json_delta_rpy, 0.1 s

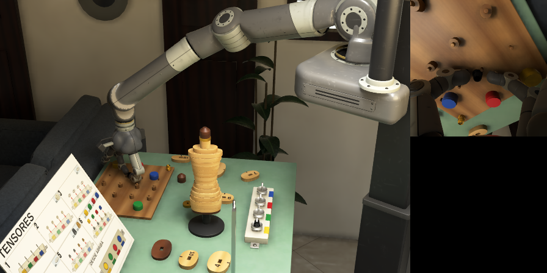R 703 233 15, 0 0 -100, 96 -28 0, 25, tips 0 -25 158, 30 122 159, 0 23 160, -30 124 157. Base. Camera -520 1336 981, 56 -69 -45, -78 -63 -1

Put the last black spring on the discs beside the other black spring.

{"arm": {"grip": 0.13, "thumb": {"thumb_x": 0.0, "thumb_y": 3.9, "thumb_z": -0.1}, "index": {"index_x": 0.0, "index_y": -1.4, "index_z": 1.4}, "middle": {"middle_x": 0.0, "middle_y": -5.2, "middle_z": 0.1}}}
